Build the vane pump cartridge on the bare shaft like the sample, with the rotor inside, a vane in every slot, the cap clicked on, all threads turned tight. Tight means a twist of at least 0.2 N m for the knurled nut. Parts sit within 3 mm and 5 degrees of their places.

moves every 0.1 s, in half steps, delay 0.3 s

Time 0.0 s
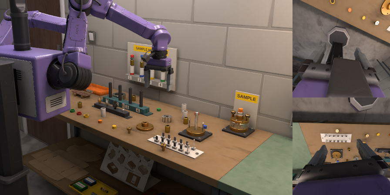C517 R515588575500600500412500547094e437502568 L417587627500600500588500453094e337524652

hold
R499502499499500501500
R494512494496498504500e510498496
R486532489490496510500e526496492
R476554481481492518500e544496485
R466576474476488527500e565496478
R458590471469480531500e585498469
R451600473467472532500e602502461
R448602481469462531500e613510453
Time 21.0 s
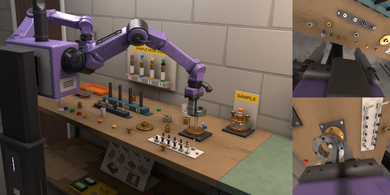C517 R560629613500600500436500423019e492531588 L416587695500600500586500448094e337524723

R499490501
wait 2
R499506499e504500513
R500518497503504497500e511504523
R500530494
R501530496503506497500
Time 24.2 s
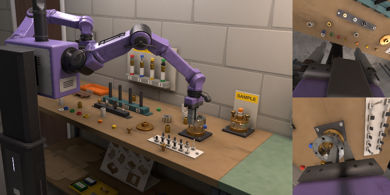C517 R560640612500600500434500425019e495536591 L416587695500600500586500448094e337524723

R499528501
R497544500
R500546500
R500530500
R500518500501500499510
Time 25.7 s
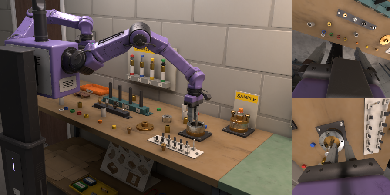C517 R560638612501600501433501426025e494534591 L416587695500600500586500448094e337524724

R443526604499506501540
R436548620499506501540
R433554623500506500518
R431556624500506500500
R431556624501506501500
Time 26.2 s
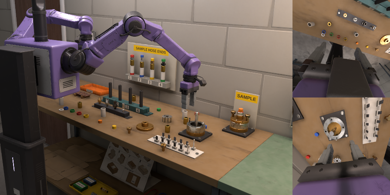C517 R554625623501600500432501427065e488523600 L416587695500600500586500448094e337524723

R431558624501506501500
R433562623501506501500
R437566616500506500500
R447566594
R460562570
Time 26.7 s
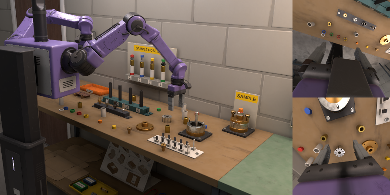C517 R541636648500600500429500430072e487524616 L416587695500600500586500448094e337524723

R474544542503502500500
hold
hold
hold
R500500500500500500500
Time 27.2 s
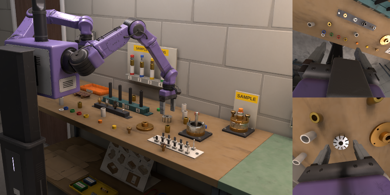C517 R533647663500600499427500431072e486530630 L416587695500600500586500448094e337524723

hold
R500502500
R500512500
R501526501
R503536500
R503540500
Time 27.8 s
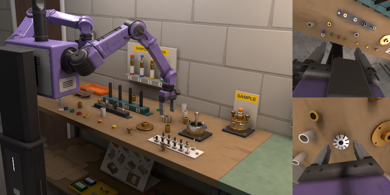C517 R532648664500600500427500432072e487531630 L416587695500600500586500448094e337524723

hold
R500516500
hold
hold
hold
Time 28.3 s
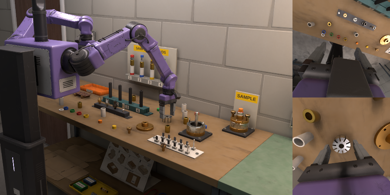C517 R533654664500600500427500432072e488535632 L416587695500600500586500448094e337524723

hold
hold
hold
R500500500
R501502499
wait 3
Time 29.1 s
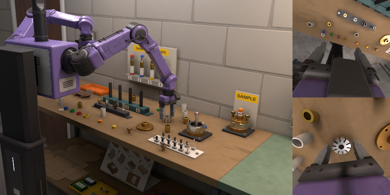C517 R533655664500600500427500432072e489536632 L416587695500600500586500448094e337524723

hold
R500500500500502500460
R500500500500502500460
R500500500500500500460
R500500500500500500490
R500486500500500500490
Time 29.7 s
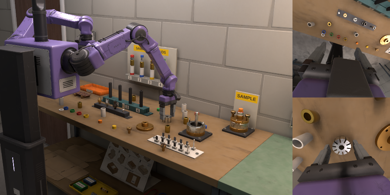C517 R533655664500600500427500432071e489536632 L416587695500600500586500448094e337524723

R500464500500500500490
R504434496
R511404483500498500500
R526388463500496500500e481436455
R541388442500494500500
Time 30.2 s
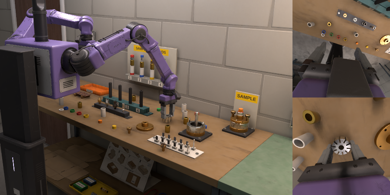C517 R533653664500600500426500432055e489535631 L416587695500600500586500448094e337524723

R557400424500494500500
R566414413500494500500
R571426404500492500500
R573432400500492500500
R576436397500492500500
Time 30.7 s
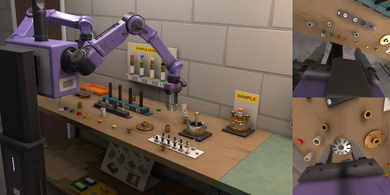C517 R540633655500600500429500430055e485524622 L416587695500600500586500448094e337524724

R577440396499492499500
R577444396499492499500
R577446396499490499500
R570460406500492500500
R556482425
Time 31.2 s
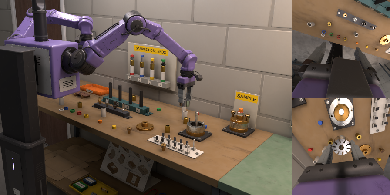C517 R553622637500600500432500427055e488522608 L416587695500600500586500448094e337524724

R536514451
R517542475
R507554490
R501550499
R499534499
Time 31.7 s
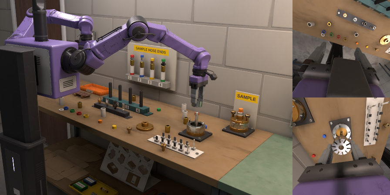C517 R566617619500600500436500424055e491528599 L416587695500600500586500448094e337524724

hold
hold
hold
hold
hold
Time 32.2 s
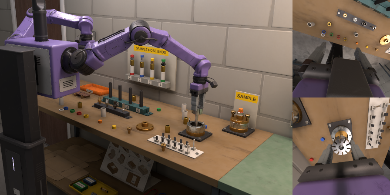C517 R567625619500600500436500424055e494532599 L416587695500600500586500448094e337524724

hold
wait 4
R497512500
R497528500
R497546500
R500556500
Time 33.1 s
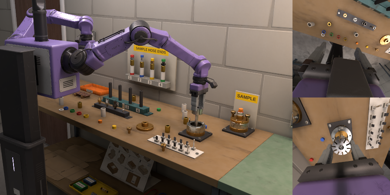C517 R567625619500600500436500424055e494532599 L416587695500600500586500448094e337524724

R500558500
R500554500
R499546499
R499534499
R499520499
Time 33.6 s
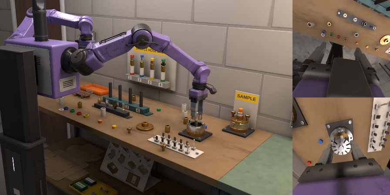C517 R566633619500600500436500423055e496537600 L416587695500600500586500448094e337524724

hold
hold
hold
hold
R500514500
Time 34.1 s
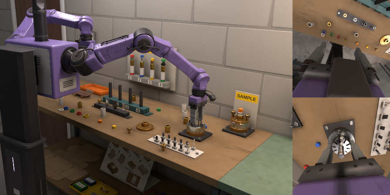C517 R566641619500600500436500424055e498541600 L416587695500600500586500448094e337524724

R500528500
R500528500
R500518500500500500510
R500506500500500500507
R499498499
R499474499
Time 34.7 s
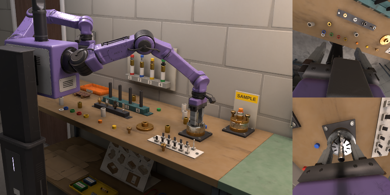C517 R566645619500600500436500423055e499543601 L416587695500600500586500448094e337524724

R499446499
R499408501
R497380500
R493370499
R483384494
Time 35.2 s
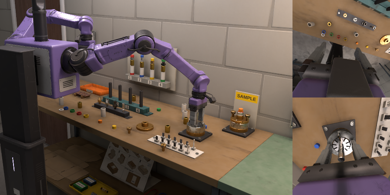C517 R567642619500600500436500423062e498542600 L416587695500600500586500448094e337524724

R452440483
R418500471500500500460e455436483
R393548462500500500460e455438497
R379566457500500500460e457444511
R376572454499500501484e463454517
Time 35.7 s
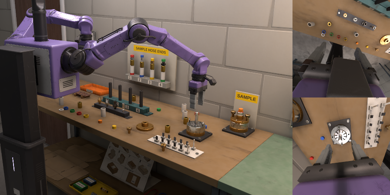C517 R565622619501600500436501423062e492528597 L416587695500600500586500448094e337524724

R376574454e472468511
R379580457
R386582458
R405580467
R431570475500500500500
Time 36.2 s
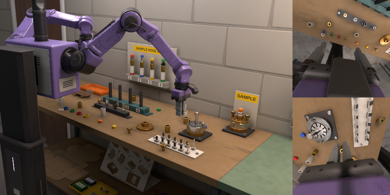C517 R542633611501600500436501423014e484518598 L416587695500600500586500448094e337524723

R458548486
hold
hold
R497502500
hold
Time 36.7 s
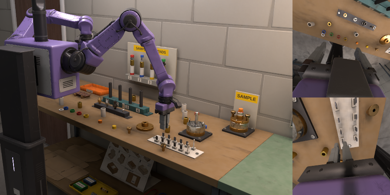C517 R525647604500600500436500423014e484519597 L416587695500600500586500448094e337524723

hold
hold
hold
R501500501
R501502501
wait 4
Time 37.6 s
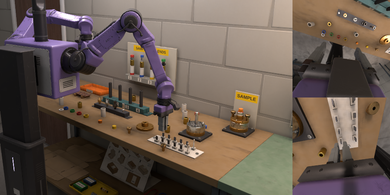C517 R524649604500600500436500423014e485519597 L416587695500600500586500448094e337524723

R500508500
R500518500
R500526500
R500528500
hold
R499510501
